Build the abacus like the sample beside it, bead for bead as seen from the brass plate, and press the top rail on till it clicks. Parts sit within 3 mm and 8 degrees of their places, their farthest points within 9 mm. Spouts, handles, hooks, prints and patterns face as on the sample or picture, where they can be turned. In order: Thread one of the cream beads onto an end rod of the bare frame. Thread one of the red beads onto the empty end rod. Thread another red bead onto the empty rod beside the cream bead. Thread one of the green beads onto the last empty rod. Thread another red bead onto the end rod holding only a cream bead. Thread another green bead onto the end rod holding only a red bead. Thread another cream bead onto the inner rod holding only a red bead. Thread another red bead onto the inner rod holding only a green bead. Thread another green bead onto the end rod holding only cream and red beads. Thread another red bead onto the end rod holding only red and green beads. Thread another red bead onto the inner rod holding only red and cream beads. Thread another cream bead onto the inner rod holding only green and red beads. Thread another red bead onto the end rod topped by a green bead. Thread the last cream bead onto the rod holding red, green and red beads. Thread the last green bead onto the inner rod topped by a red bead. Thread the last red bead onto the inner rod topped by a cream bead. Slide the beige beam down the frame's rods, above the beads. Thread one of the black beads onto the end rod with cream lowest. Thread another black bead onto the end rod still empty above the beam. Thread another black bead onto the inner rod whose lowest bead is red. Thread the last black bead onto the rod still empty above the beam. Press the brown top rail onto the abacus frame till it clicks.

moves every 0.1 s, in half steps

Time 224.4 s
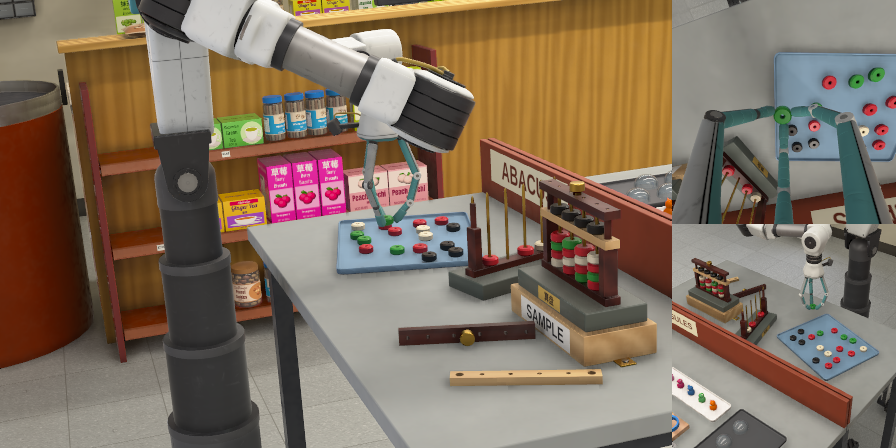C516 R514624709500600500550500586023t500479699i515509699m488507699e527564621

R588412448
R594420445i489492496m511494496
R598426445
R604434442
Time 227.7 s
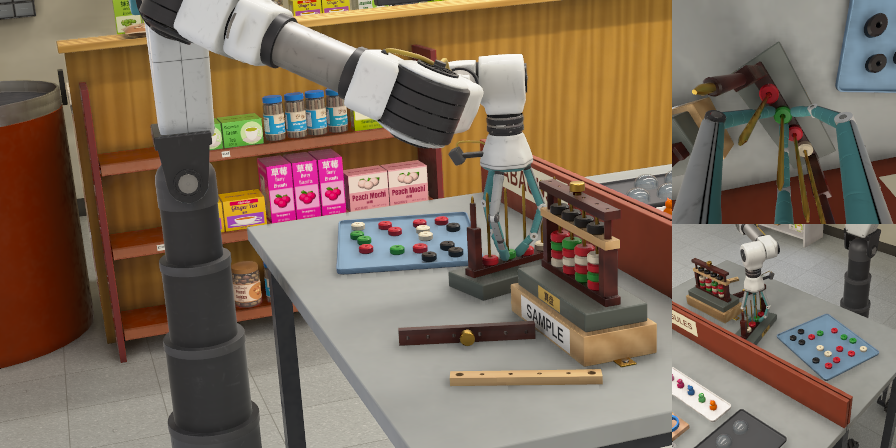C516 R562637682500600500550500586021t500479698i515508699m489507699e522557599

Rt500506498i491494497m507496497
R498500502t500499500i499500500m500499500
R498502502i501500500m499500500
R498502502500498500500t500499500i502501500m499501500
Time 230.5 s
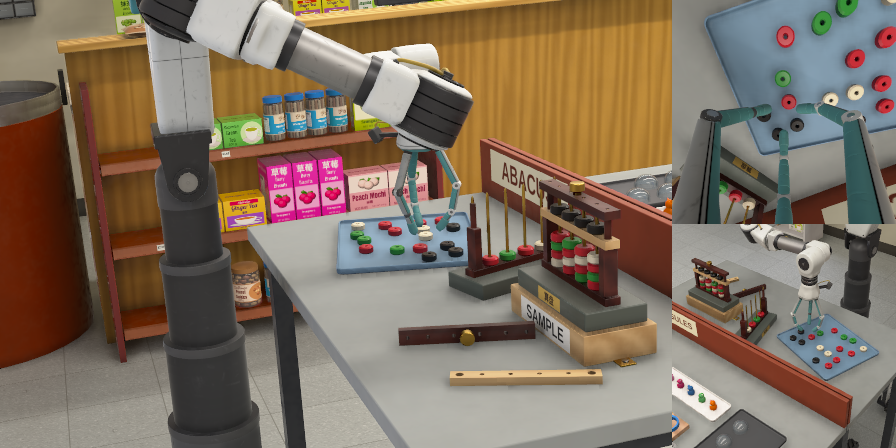C516 R530636725500600500572501570042t500472700i524514700m476514699e527567635

R485538519
hold
hold
hold
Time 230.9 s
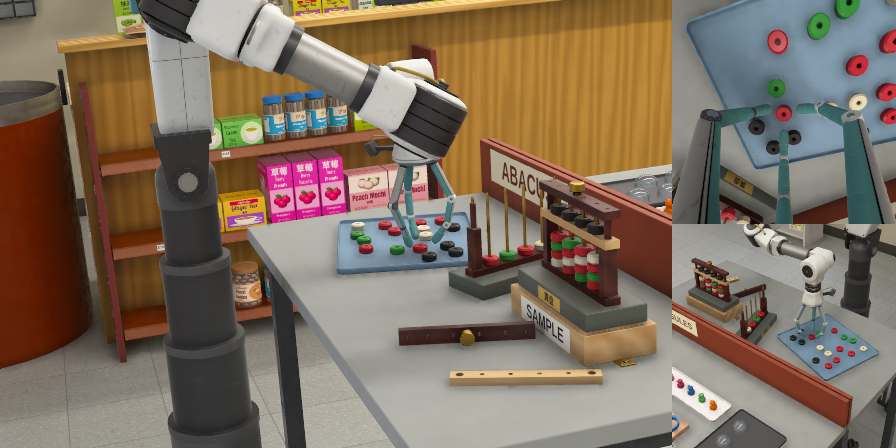C516 R527642728500600500573500569042t500472700i524514700m476514699e526569637

hold
R496514501t500505500i495497500m504498500
R496528501
R496528501t500505500i495497500m504498500
Rt500505500i495497500m504498500
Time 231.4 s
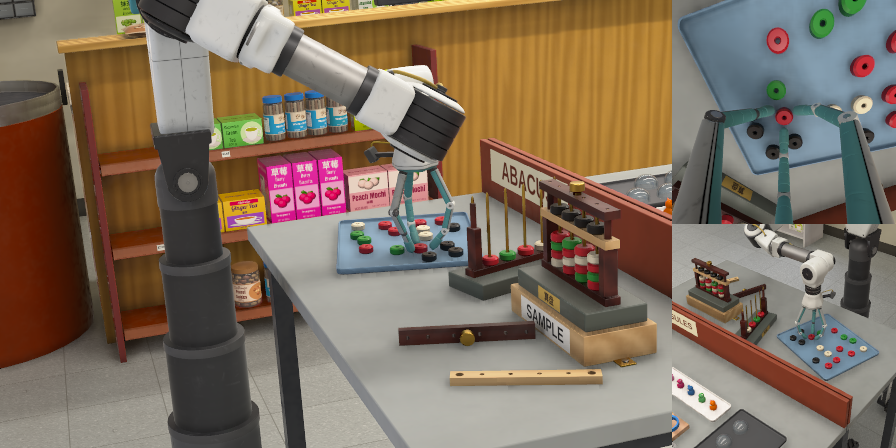C516 R527646728500600500573500569032t500477700i519511700m480512699e525571637

Rt500505500i495497500m504498500
Rt500505500i495497500m504498500
R498496502t500501500i499500500m504498500
R500490500t500505498i493496497m506497498
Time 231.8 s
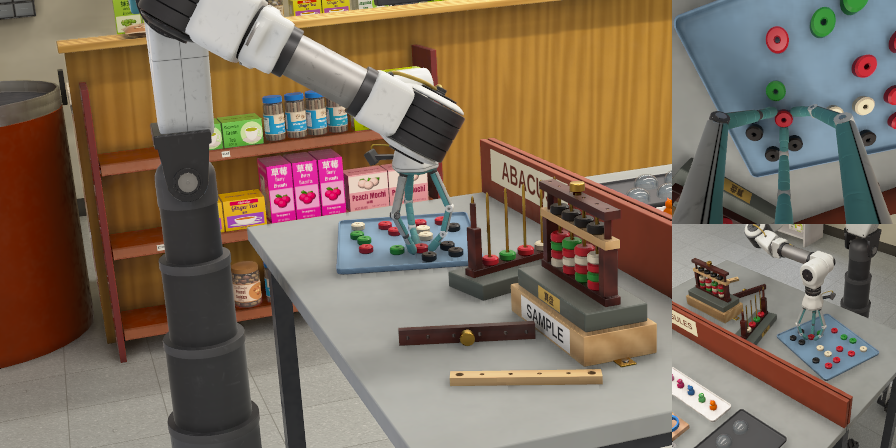C516 R527646728500600500573500569025t500482700i516509700m482510700e525571637

R504466497t500510496i487492494m512493495
R511438492t500514495i481489492m517490493e520468488
R527410481m518490493
R543394468500498500500
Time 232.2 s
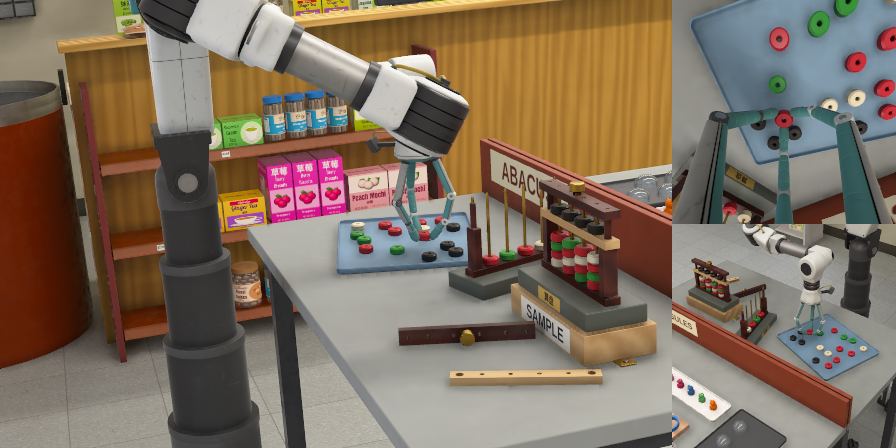C516 R529638727500600500572500569022t500484699i514508699m483509699e527567635

R561388453
R572388445498496500500i483490493
R583396439
R590404436498496500500
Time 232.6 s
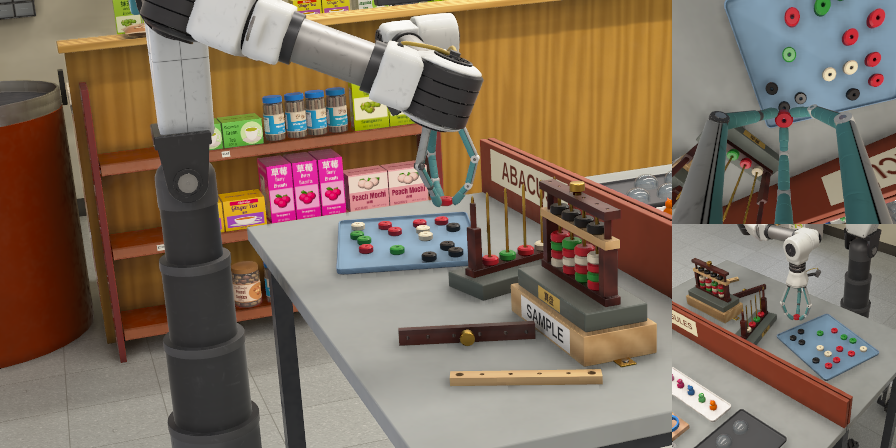C516 R541620718500600500571500570022t500484699i514508699m483509699e531557627

R596416431
R599426426500496500500
R602438423
R606450421498496498500e502454451
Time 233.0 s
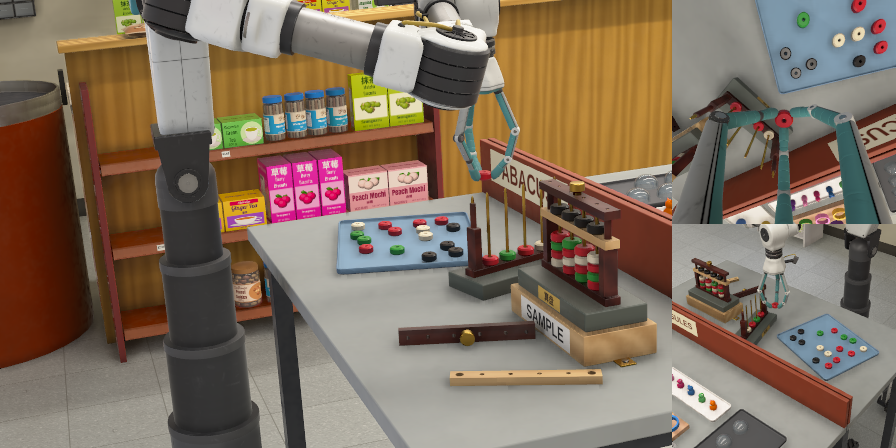C516 R557608706500600500570500572022t500484699i514508699m483509699e533548618

R602468423e499462458
R594484431
R572496447
R552502463i482491493m519491493
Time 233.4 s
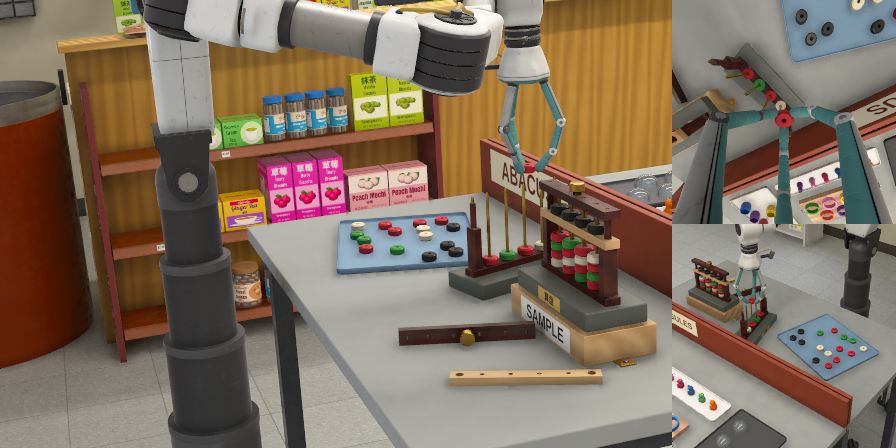C516 R574604693500600500569500572022t500484699i514508699m483509699e533543612

R527502481
hold
hold
hold
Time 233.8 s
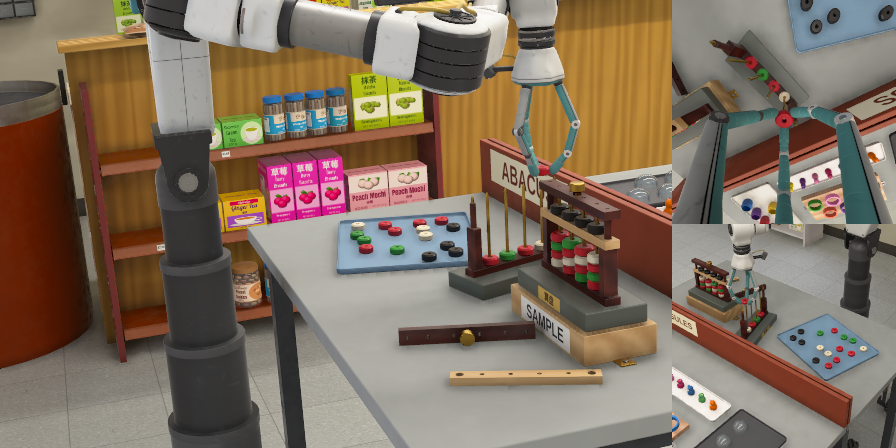C516 R577605691500600499569500572022t500484698i514508699m483510699e532542612

hold
hold
R494502501502494500500
R492508501502488500500
R494516501
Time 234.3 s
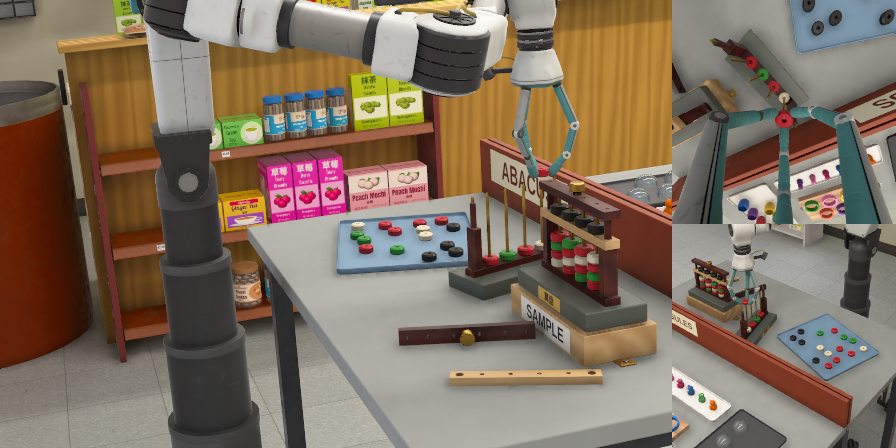C516 R577605691501600500567500574022t500484698i514508699m483510699e532543611

R496522501
R496536503500498500500
R496550503
R496572503t500511497m519491493
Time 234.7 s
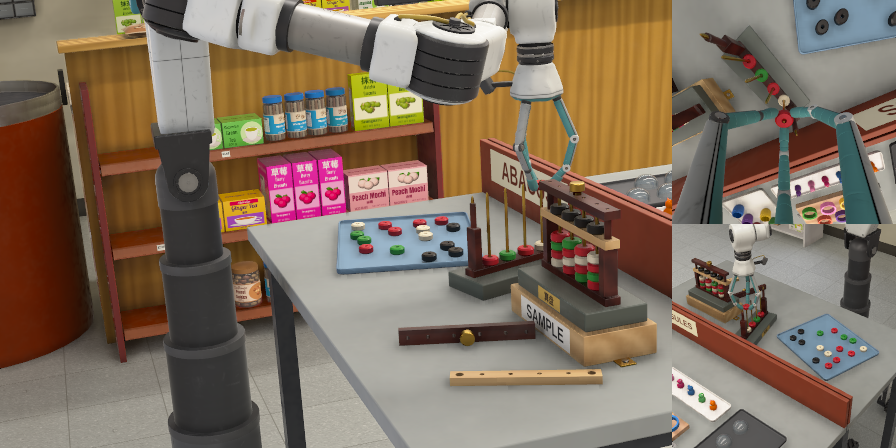C516 R577611691500600500565500576022t500484698i514508699m483510699e531545611

R498588500
R496598501
R498592500
R496576503e493528505
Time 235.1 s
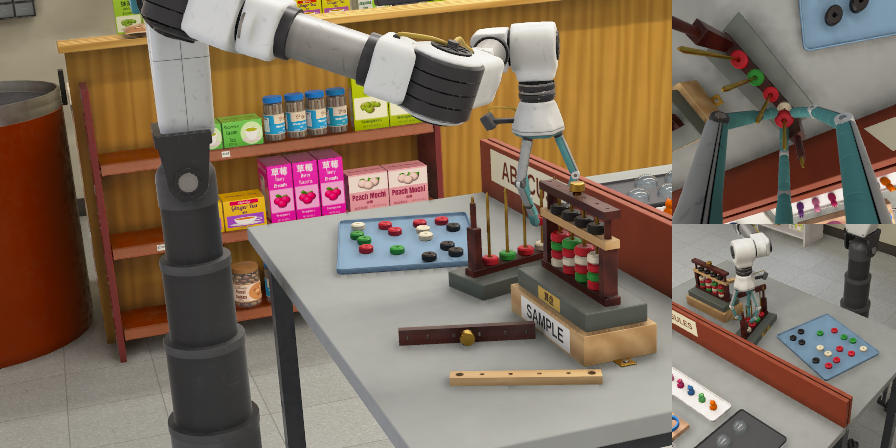C516 R577628691500600500565500576022t500484699i514508699m484510699e529552612

R496554503
R498530502
R498512500500500500500
hold
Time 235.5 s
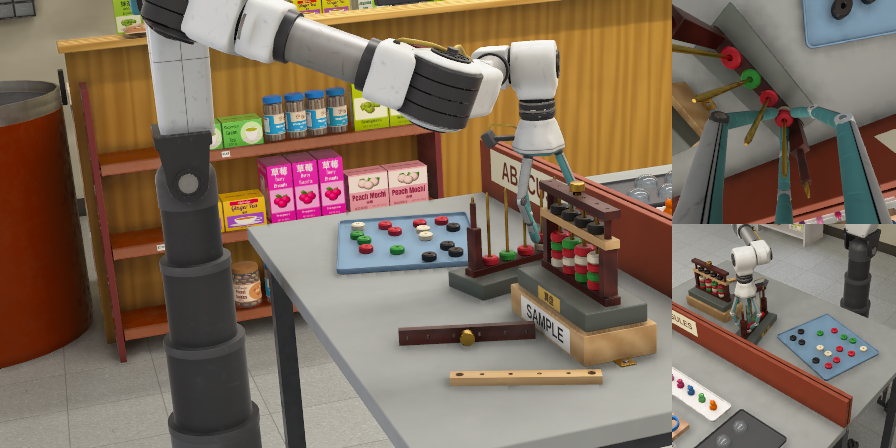C516 R577634691500600500565500576022t500484699i514508699m484510699e529555612

Ri482492494
hold
hold
R496498503t500505499i490496497m510495497
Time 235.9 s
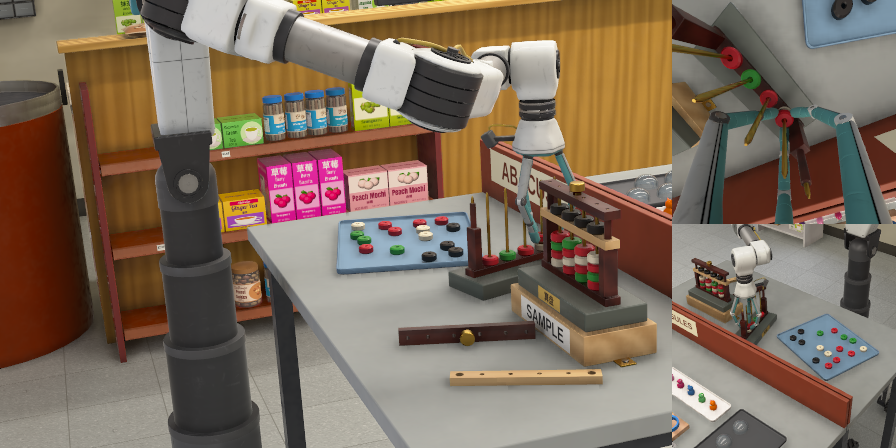C516 R577634691500600500565500576022t500484699i514509699m484510699e529555612

R496500503t500499500i500499500m500499500
R498502502i501500500m499500500
Rt500499500i501501500m499501500
R498494500t500498500i501501500m499501500
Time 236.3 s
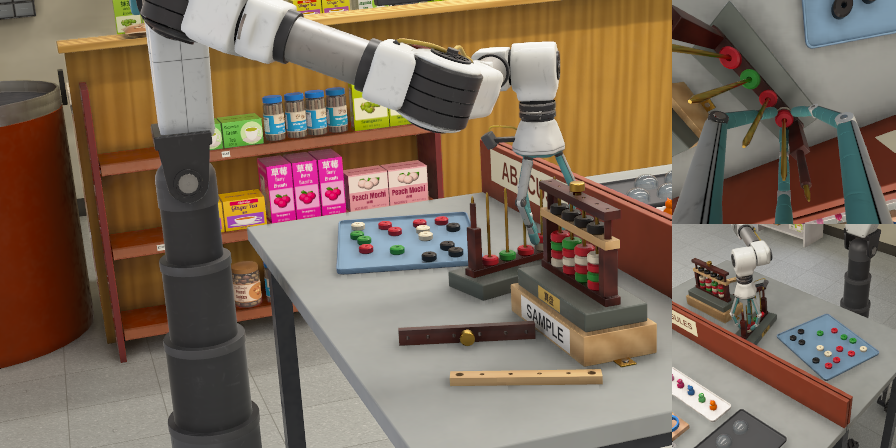C516 R577634691500600500565500576026t500482699i516510700m481511700e529555613

R496482501t500497500i502501500m498501500
R496456501t500492500i507504500m494504500
R498428502t500493500i507504500m495503500
R498396502
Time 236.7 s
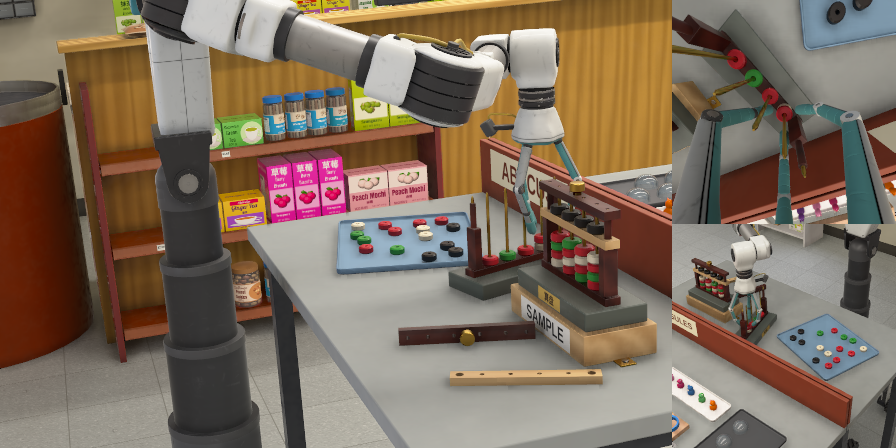C516 R577629691500600500565500576040t500474699i522513700m476514700e529553612

R498378502t500498501
R494374503
R490380504t500499500
R472402515498498500500e513456502
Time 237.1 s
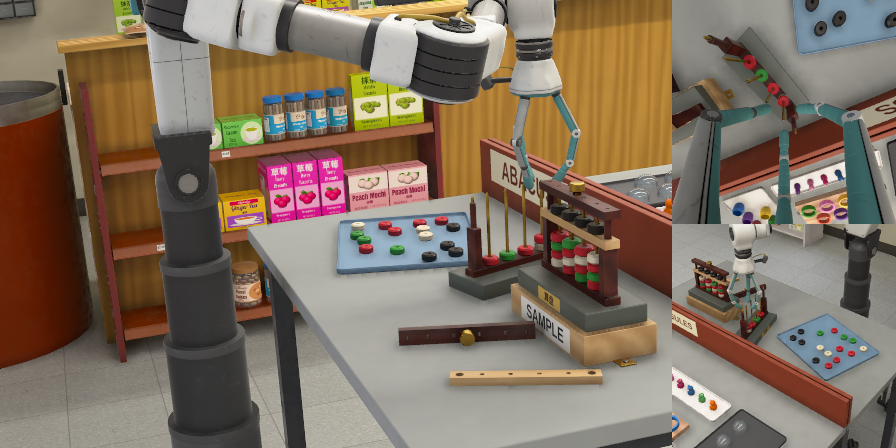C516 R577609691501600501565499576043t500472700i524514700m476514700e532545611

R451428531498494500500e509468507
R421462548498490500500
R401490562500486500500
R388516568500482502500
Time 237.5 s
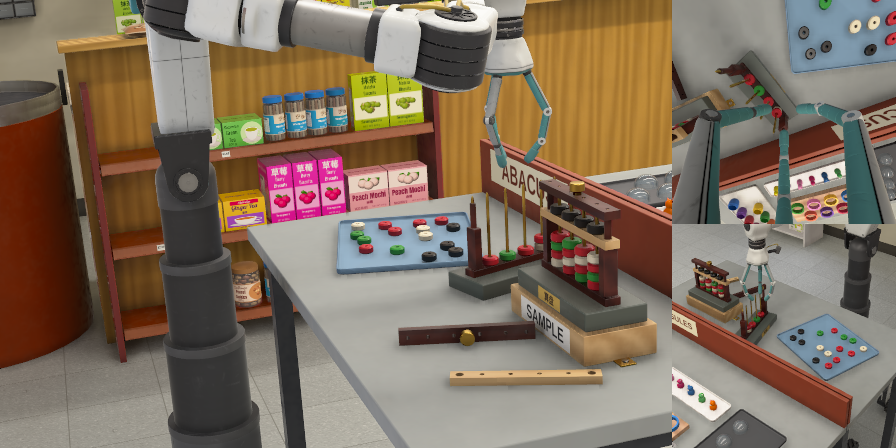C516 R564601699501600500560500580043t500472699i524514700m476514700e533542613

R386534570500480502500
R390548568500478502500
R394560565500476500500
R399568562500476500500
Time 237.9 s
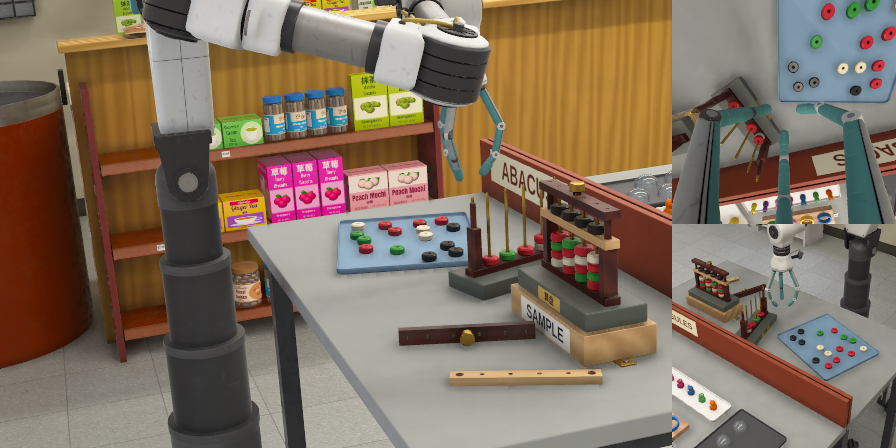C516 R548608709500600500551500586043t500472699i524514700m476514700e533548620

R401576560500476500500
R405580559500478500500
R408586556500478500500
R414590553500480500500e483552545
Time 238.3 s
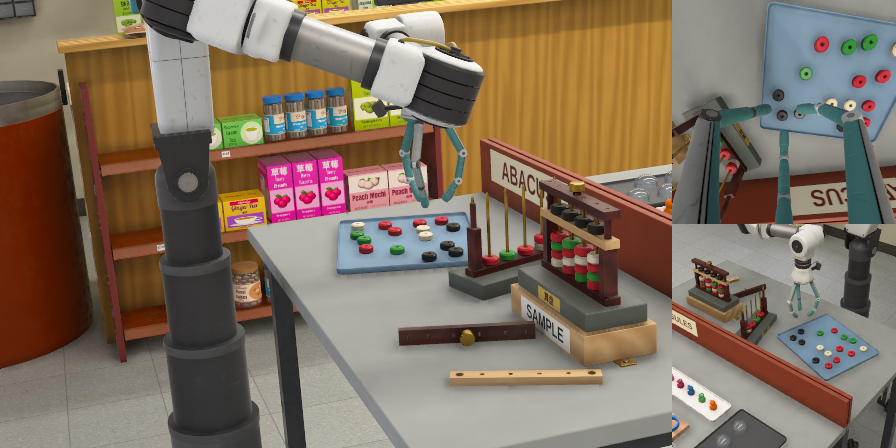C516 R533621719500600500539500592043t500472699i524514700m476514700e531557628

R417594551500480500500e481552542
R426590543500484500500e480548538
R439580537502488500500
R456562526
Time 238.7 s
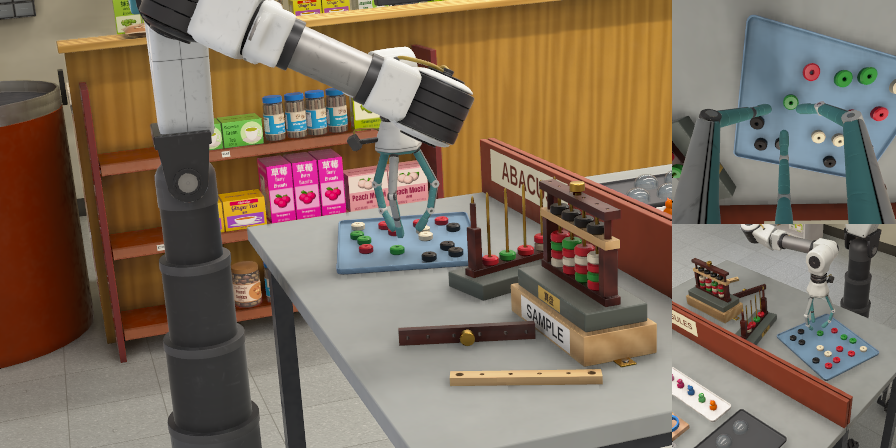C516 R519638727500600500529500596043t500472699i524514700m476514700e528565636

R471544517502496500500
R483524509
hold
hold
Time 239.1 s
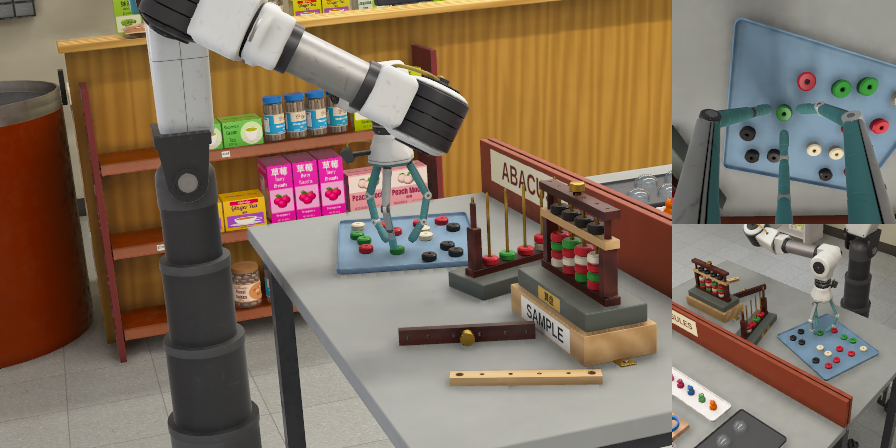C516 R517642729501600500528500596043t500472699i524514700m476514700e526568638

hold
R498514500t500502500i497498500m503498500
R498528500t500505500i495497500m504497500
R496528501m504497500
R498516502t500504500i495497500m504497500
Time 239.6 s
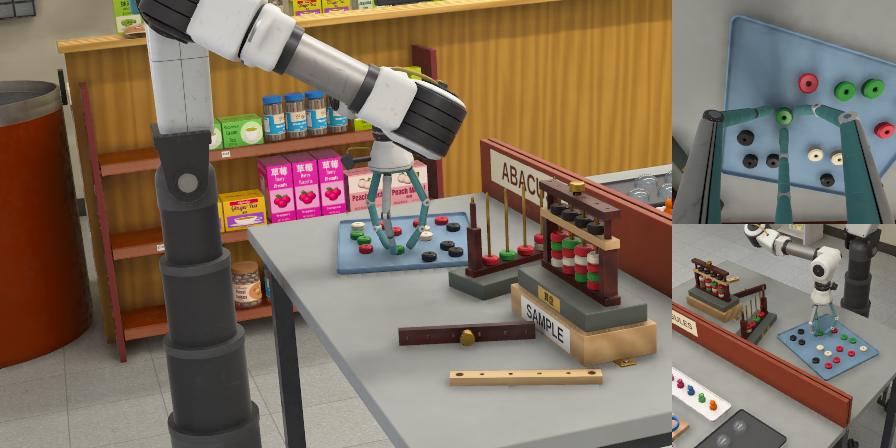C516 R516645728500600500528500596035t500476699i520512700m479512700e525570637

R498504502500500500500t500504500i495497500m505498500
Rt500504500i495497500m505498500
R498496500t500504500i495497500m505498500
R498490500t500501500i499499499m501499499
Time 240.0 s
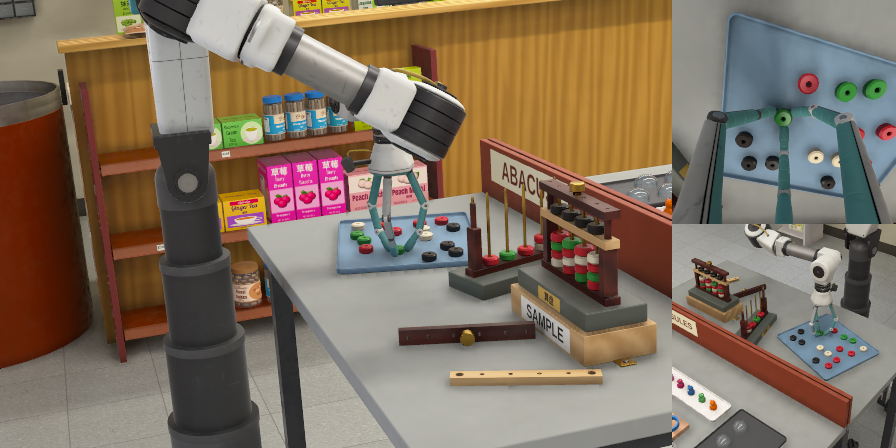C516 R516646729500600500528500596025t500480700i516510700m484510700e525570638

R502470498t500505498i492495497m507495497
R505446493t500510496i486492494m513492494
R517420479t500514496i482489493m518490494
R524406463t500513496
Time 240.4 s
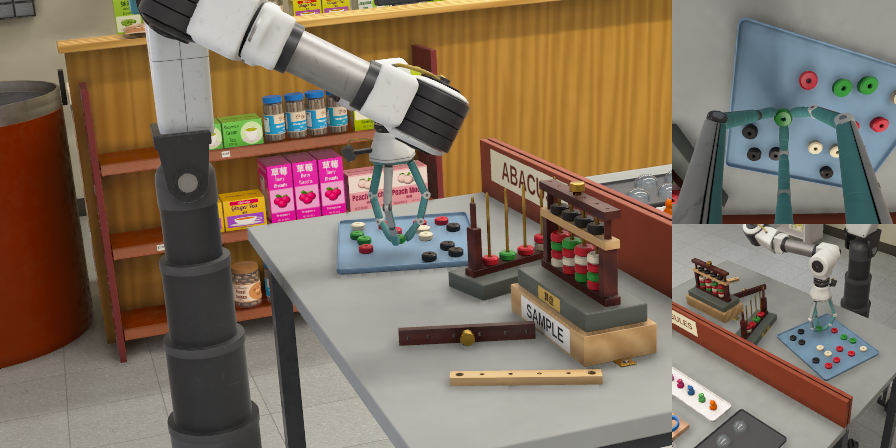C516 R517641728500600500528500596022t500481699i514509699m485509699e527567636

R537398447t500508498i488492496m511494497
R544398436e523438433
R550404426e520434426
R553410422
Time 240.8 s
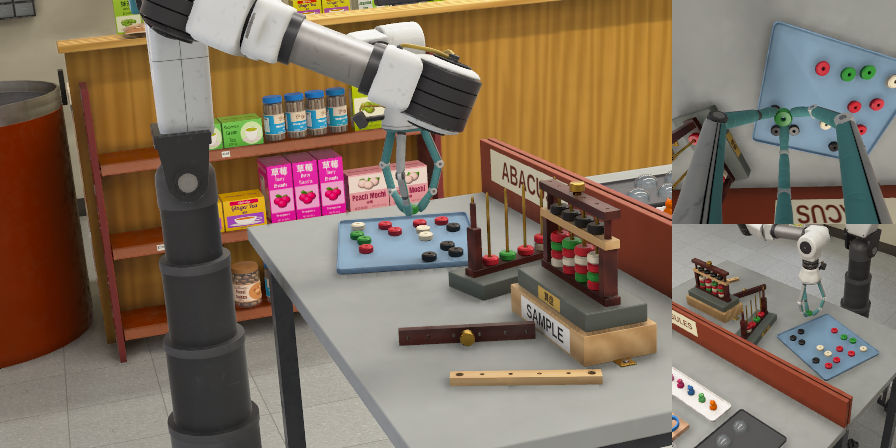C516 R525623717500600501528499596022t500481699i515509699m486509699e531558626

R557418417
R560426413
R563434408
R567442405
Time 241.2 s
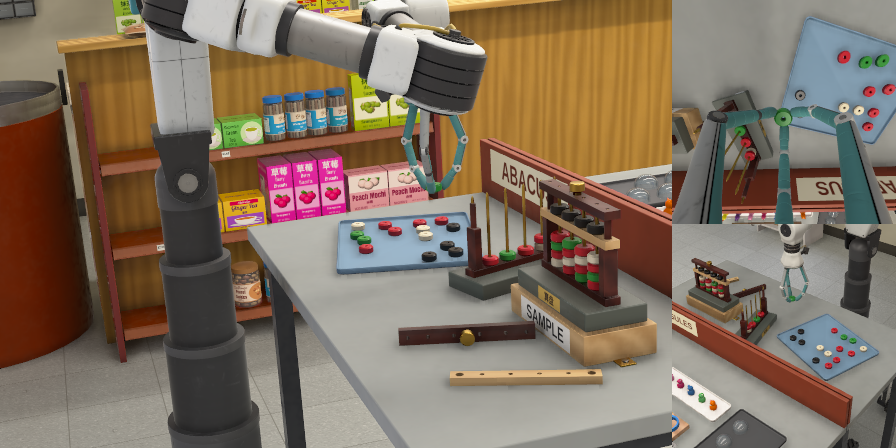C516 R535610702500600501528499596022t500481699i515509699m486509699e531548611

R568454403
R568464403
R563480408
R555492419
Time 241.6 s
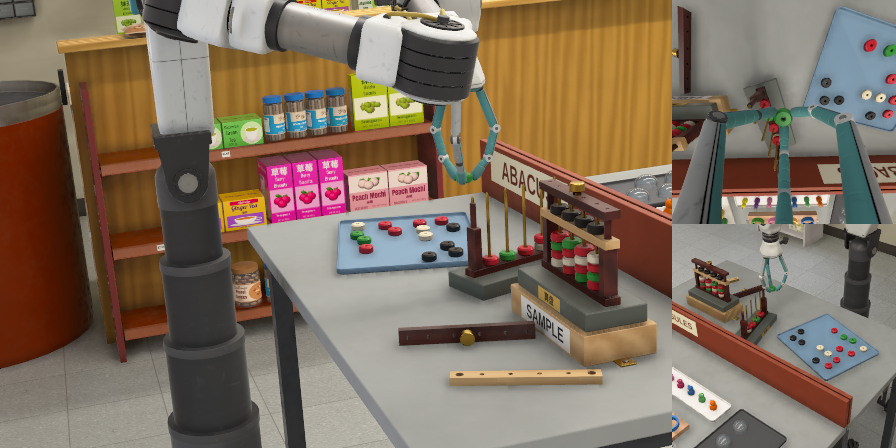C516 R546604686500600501528499596022t500481699i515509699m486509699e526543597

R542500438
R527504459
R515502479
Rm510493496
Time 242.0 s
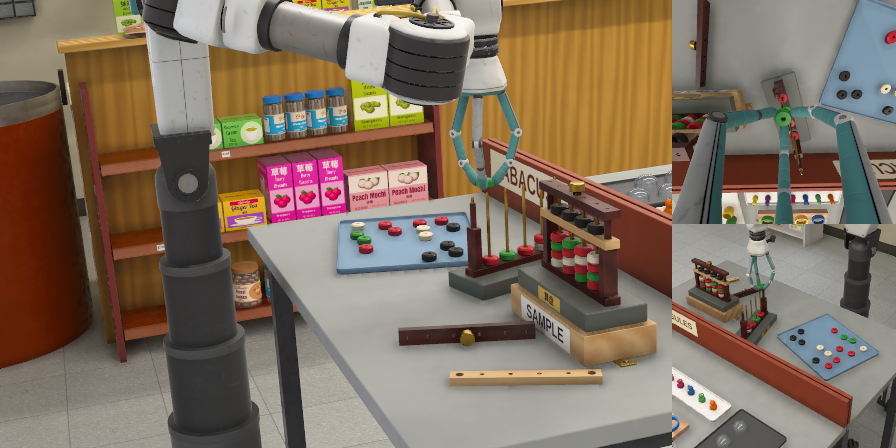C516 R552605677500600500528500596022t500481699i515509699m486509699e523541590

R500498500
hold
hold
R496504503498502500500
R497510505498504500500
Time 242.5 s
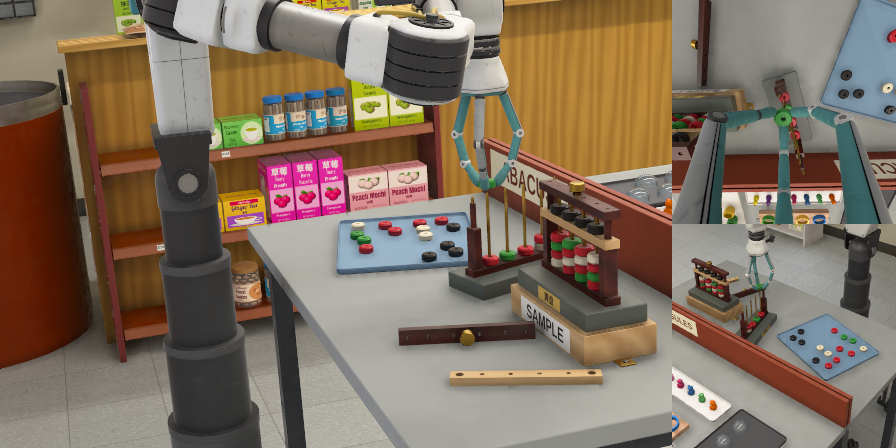C516 R553605676500600500528500596022t500481699i515509699m485508699e523541590

R497516505
R496522503
R496534503
R496550501
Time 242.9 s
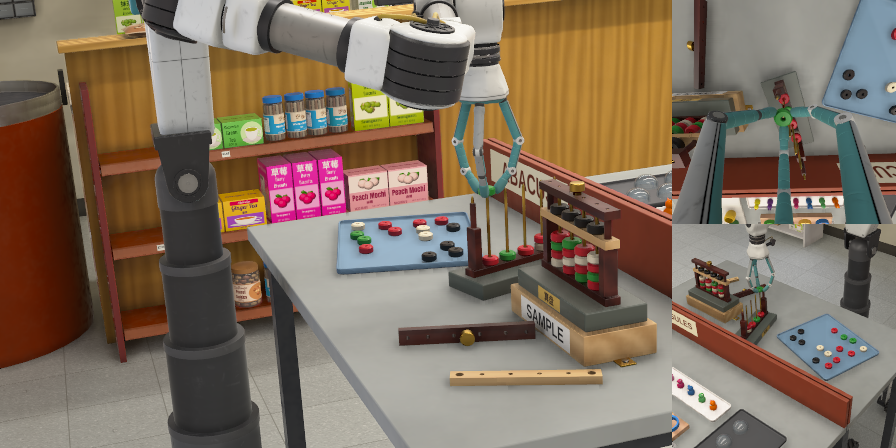C516 R553609677500600499530501595022t500481699i515509699m485508699e523543591

R498572500e489524494
R498590500e485534494
R498598500e485538496
R496594503
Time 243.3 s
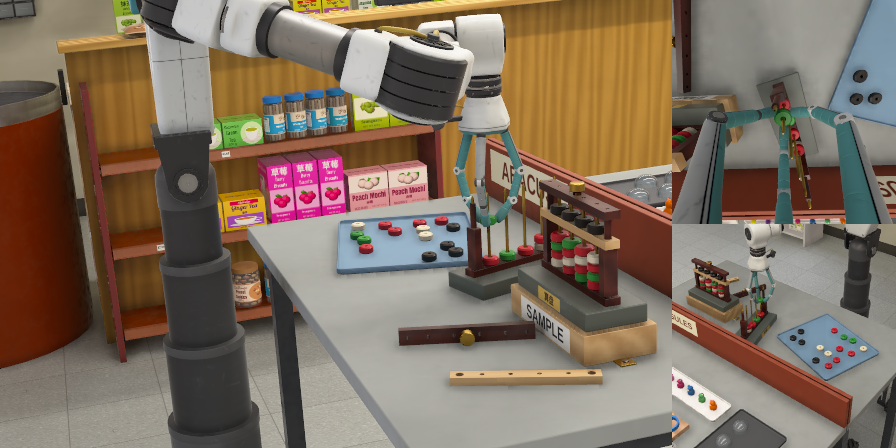C516 R553622677500600499530501595022t500481699i515509699m485508699e521549591

R498576502
R496554503
R498530500
hold
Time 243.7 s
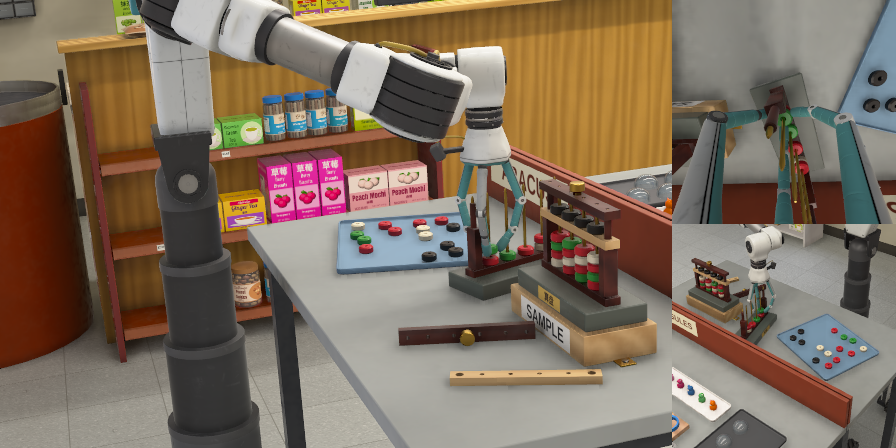C516 R553633677500600499530501595022t500481699i514509699m485508699e520553592

hold
hold
hold
Rt500504499i494496498m506497498
R498500502t500499500i500500501m500500501
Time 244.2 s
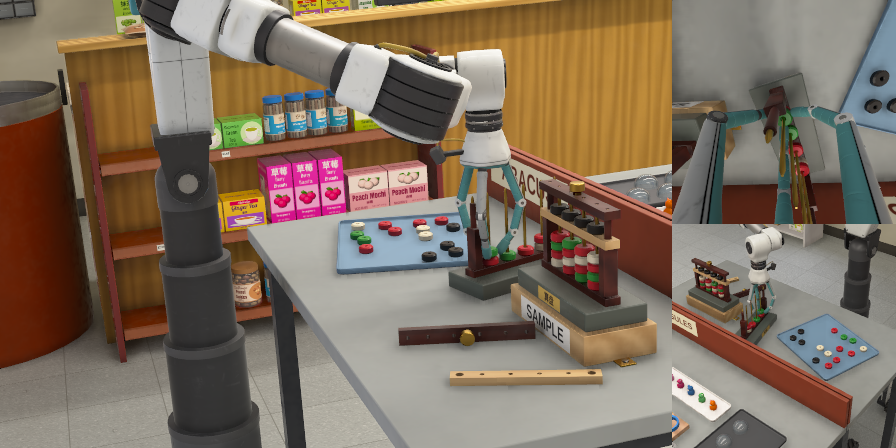C516 R553634677500600500530500595023t500481699i515509700m485509699e520554592

Ri501500500m499500500
Rt500499500i501501500m499500500
R496494501t500498500i501501499m498501499
R496484501t500497500i502501500m498501500
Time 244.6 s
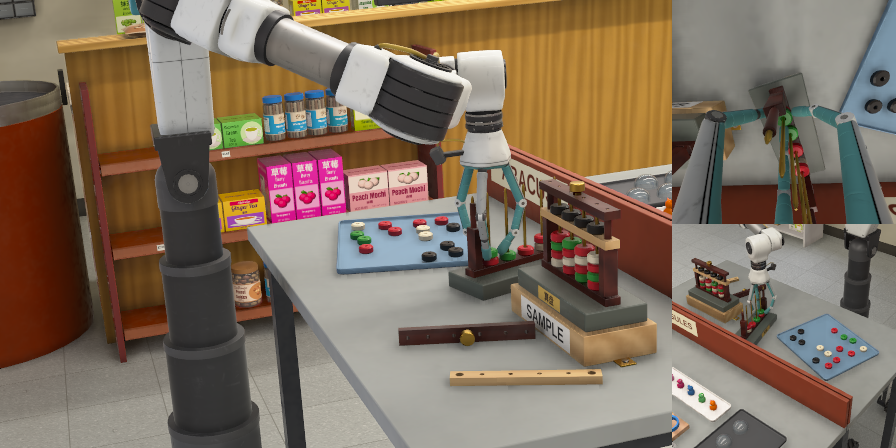C516 R553634677500600499530501595027t500479699i517510700m483510700e520554592

R498456500t500493500i508504500m493504500
R498426502t500495500
R498396502
R496378503m498501500
